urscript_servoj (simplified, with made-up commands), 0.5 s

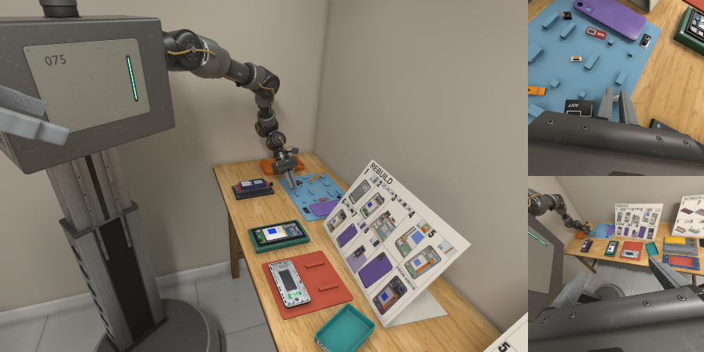R joints 81 60 -34 140 -65 30 -69, 368 -167 590, 10 81 -57, 99 -14 -3, 110. L joints 9 72 -116 59 57 12 -85, 211 667 31, 62 -18 -77, -27 -96 0, 12. Torso joints 916. Base. Camera 805 -266 719, -54 67 -51, 77 64 2
right: servoj([1.4174, 1.0417, -0.5862, 2.4392, -1.1280, 0.5243, -1.1965])
right: rq_move(0)
left: servoj([0.1601, 1.2626, -2.0296, 1.0304, 0.9975, 0.2147, -1.4853])
left: rq_move(227)
set_torso([0.916])
set_base([0.000, 0.000, 0.0000])

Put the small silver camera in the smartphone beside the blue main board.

right: servoj([1.4183, 1.0404, -0.5867, 2.4389, -1.1287, 0.5239, -1.1961])
left: servoj([0.3284, 1.4908, -2.0185, 1.3815, 0.7678, 0.2317, -1.4701])
left: rq_move(234)
set_base([0.000, 0.000, 0.0001])
